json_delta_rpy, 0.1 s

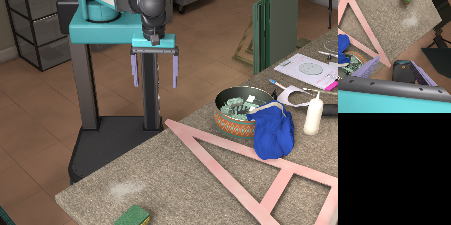R 610 252 1052, 0 0 -100, -6 -100 0, 112. Camera 1827 329 1817, -81 -2 -59, -2 100 -1

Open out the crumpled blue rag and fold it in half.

{"arm": {"position": {"x": 4.2, "y": 21.2, "z": -9.0}, "rotation": {"roll": 0.0, "pitch": 0.0, "yaw": -5.3}, "grip": 0.80}}
